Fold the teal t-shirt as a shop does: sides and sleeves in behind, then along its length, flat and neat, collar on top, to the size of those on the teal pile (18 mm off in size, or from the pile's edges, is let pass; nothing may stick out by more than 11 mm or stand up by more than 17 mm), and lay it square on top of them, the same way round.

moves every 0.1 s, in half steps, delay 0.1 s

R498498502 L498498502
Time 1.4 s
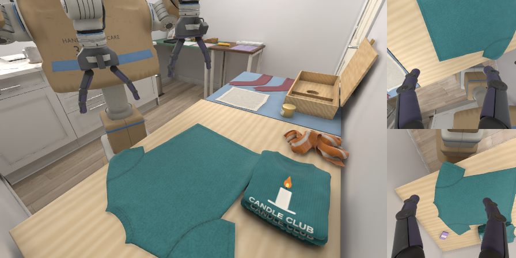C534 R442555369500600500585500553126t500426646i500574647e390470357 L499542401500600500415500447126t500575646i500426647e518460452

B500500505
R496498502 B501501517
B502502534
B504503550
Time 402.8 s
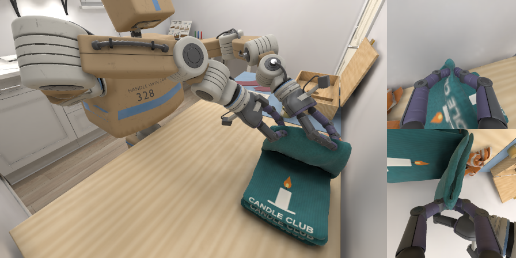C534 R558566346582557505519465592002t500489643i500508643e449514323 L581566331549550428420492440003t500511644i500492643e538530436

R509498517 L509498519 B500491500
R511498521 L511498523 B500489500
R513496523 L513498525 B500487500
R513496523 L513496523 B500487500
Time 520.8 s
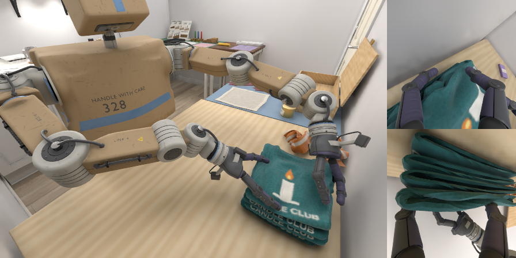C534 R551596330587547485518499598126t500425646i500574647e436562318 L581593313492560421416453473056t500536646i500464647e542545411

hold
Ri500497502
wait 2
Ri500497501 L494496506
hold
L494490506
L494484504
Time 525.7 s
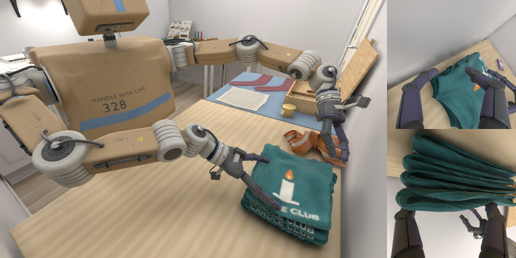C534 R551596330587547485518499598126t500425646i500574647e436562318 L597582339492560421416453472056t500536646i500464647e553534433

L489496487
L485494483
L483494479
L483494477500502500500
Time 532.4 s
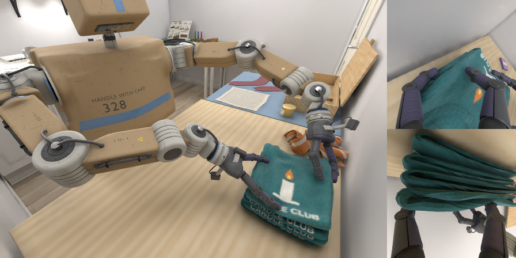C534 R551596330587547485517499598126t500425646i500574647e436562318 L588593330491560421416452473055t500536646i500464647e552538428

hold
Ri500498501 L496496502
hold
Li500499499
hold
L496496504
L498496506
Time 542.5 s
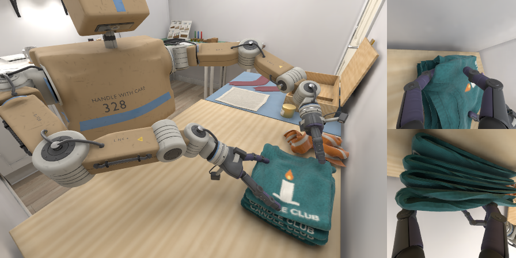C534 R551596330587547485518500598126t500425646i500574647e436562318 L591592341491550414448424461046t500532646i500469647e557540444

L492500504
L492498504
L492498506
Ri500499501 L490498505
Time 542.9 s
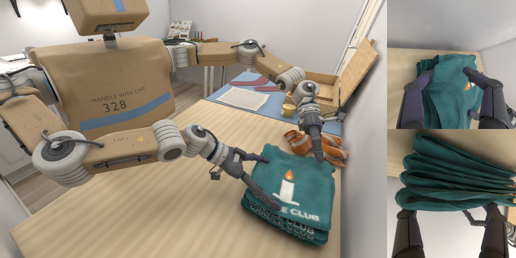C534 R551596330587547485518500598126t500425646i500574647e436562318 L590591342491550414448424461046t500532646i500469647e557539445

hold
L492498504i500496500
L492498504
L490498505
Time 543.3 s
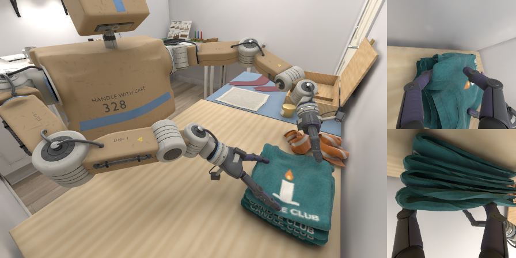C534 R551596330587547485517500598126t500425646i500574647e436562318 L589591343491550414448424461047t500532646i500469647e557539446

hold
L492498504
L492498504
L492498504
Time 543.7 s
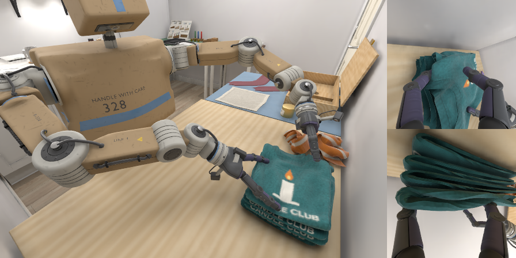C534 R551596330587547485517500598126t500425646i500574647e436562318 L588591343491551414448424461047t500532646i500468647e558538448

L492496504i500497500
L492496506i500498500
Ri500498500
L494498504
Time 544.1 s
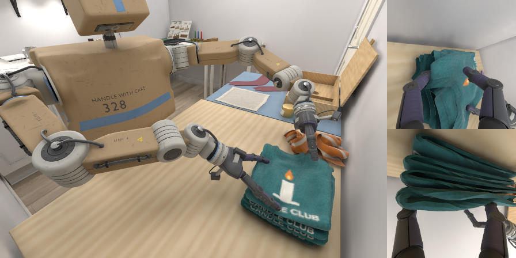C534 R551596330587547485517500598126t500425646i500574647e436562318 L587591344491551414448424461047t500532646i500468647e558538449

L494496504
L492496504i500499501
hold
hold
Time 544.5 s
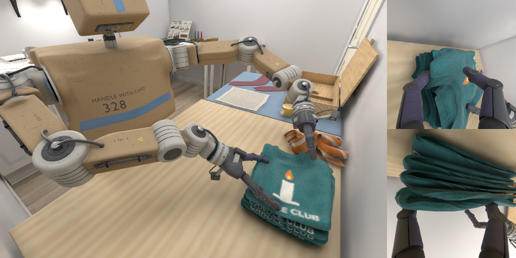C534 R551596330587547485518500598126t500425646i500574646e436562318 L587591344491551414448424461047t500532646i500468647e558538450

hold
Ri500499501 Li500500499
hold
Li500501500
L500496502t500496499i500506499
L502496502i500507499
L502494502t500496500i500507499
L502492502t500497500
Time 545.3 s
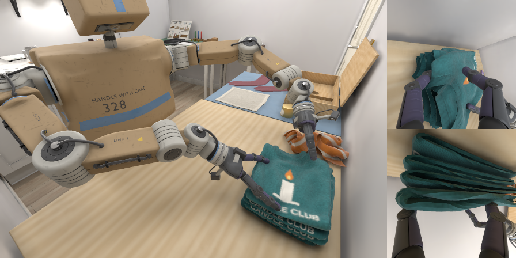C534 R551596330587547485518500598126t500425646i500574647e436562318 L587591345491551414448424461038t500528645i500474646e558538449

L502492502t500501501i500499501
L500492502t500497500i500504500
L500492502t500498501i500502501
L500492504t500496500i500504500
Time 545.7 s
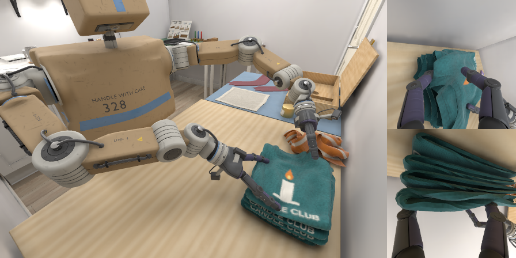C534 R551596330587547485518500598126t500425646i500574647e436562318 L588591345491550414448424461033t500526646i500476646e558538449

Ri500498500 L502492504t500496500i500503500
Rt500500499 Lt500497499i500504499
L500496502t500497500i500503500
L500500502i500502500
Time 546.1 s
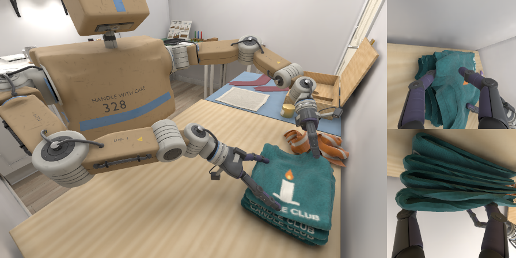C534 R551596330587547485518500598126t500425646i500574646e436562318 L589590345491550414448424461025t500522645i500480646e558538450

Ri500498501 L502500502t500496499i500505499
L502500502t500496500i500504500
Rt500501500 L500500502t500496501
L500500502t500497501i500503501
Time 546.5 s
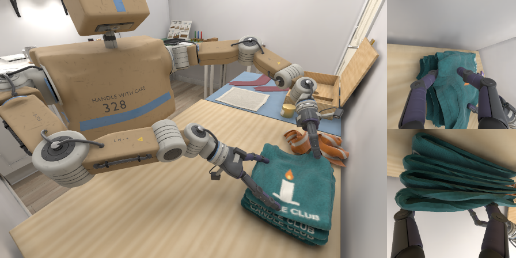C534 R551596330587547485518500598126t500425645i500574646e436562318 L590591346491551414448424461017t500517645i500484646e558538449

L500500502t500496500i500503500
Rt500500501 L500500502t500495500i500504501
Lt500495500i500504500
Ri500498502 L498498502t500495500i500505500
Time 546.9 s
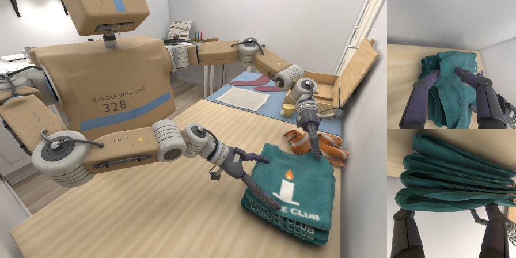C534 R551596330587547485518500598126t500426646i500574646e436562318 L591591346491550414448424461008t500512646i500487647e558539449

Lt500495500i500506500
Lt500495500i500505500
Lt500495500i500506500
Lt500493499i500507499
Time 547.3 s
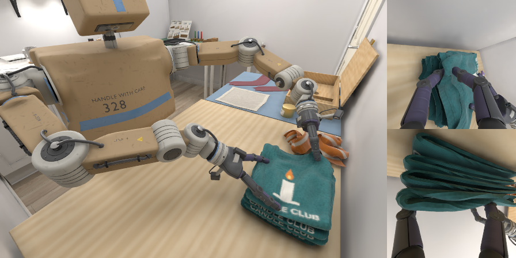C534 R551596330587547485517499598126t500426646i500574647e436562318 L591592346491550414448424461000t500508648i500491648e558539449

Ri500498500 Lt500495499i500508499
Lt500493497i500509496
Lt500491496i500512495
Lt500490496
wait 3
L498496500
hold
Rt500500499
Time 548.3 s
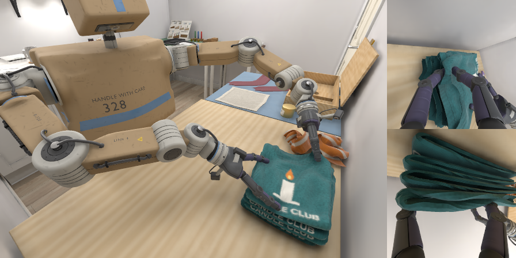C534 R551596330587547485518500598126t500426646i500574647e436562318 L591591346491550414448424461000t500507648i500492649e558539449

hold
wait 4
Rt500500501
hold
hold
